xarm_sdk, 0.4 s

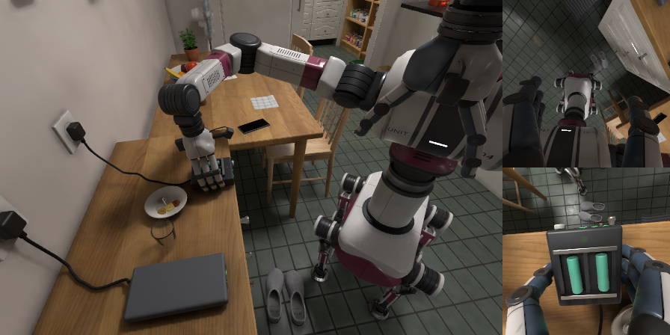R 501 -488 27, -12 12 -99, 71 70 0, 95, tips 0 -56 145, 23 57 147, 0 57 147, -23 57 147. L 457 -59 273, 0 0 -100, 0 -100 0, 126, tips 0 76 145, 23 -74 147, 0 -74 147, -23 -74 147. Camera 840 -78 502, -58 -46 -67, -58 81 -4
right.set_servo_cartesian([501.3, -487.7, 26.6, -179.8, -9.8, 134.8])
right.set_gripper_position(642)
right.move_thumb(0.0, -55.9, 145.4)
right.move_index(23.0, 57.1, 147.1)
right.move_middle(0.0, 57.1, 147.1)
right.move_ring(-23.0, 57.2, 147.1)
left.set_servo_cartesian([456.7, -58.6, 273.2, 180.0, -0.1, 0.0])
left.set_gripper_position(850)
left.move_thumb(0.0, 75.7, 144.9)
left.move_index(23.0, -74.1, 146.5)
left.move_middle(0.0, -74.1, 146.5)
left.move_ring(-23.0, -74.1, 146.5)

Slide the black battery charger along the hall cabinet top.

right.set_servo_cartesian([503.2, -483.0, 26.6, -180.0, -9.8, 133.1])
right.set_gripper_position(541)
right.move_thumb(0.0, -39.3, 145.6)
right.move_index(23.0, 50.6, 148.0)
right.move_middle(0.0, 50.6, 148.0)
right.move_ring(-23.0, 50.7, 148.0)
left.set_servo_cartesian([456.8, -58.4, 273.2, 180.0, -0.1, 0.1])
